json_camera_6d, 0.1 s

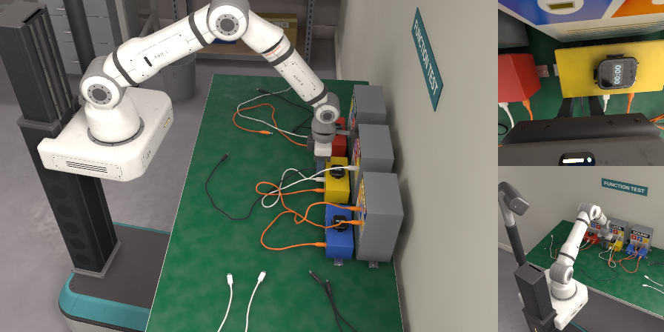R 215 6 1560, 1 74 68, -9 67 -73, 25. Base. Camera 1090, 0 -73 -68
{"arm": {"position": [0.215, 0.006, 1.560], "rotation": [0.996, 0.055, -0.072, -0.091, 0.674, -0.733], "gripper": 0.025}, "base": [0.000, 0.000, 0.000]}

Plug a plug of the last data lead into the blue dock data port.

{"arm": {"position": [0.213, 0.000, 1.555], "rotation": [0.996, 0.055, -0.073, -0.091, 0.674, -0.733], "gripper": 0.025}, "base": [0.000, 0.000, 0.000]}
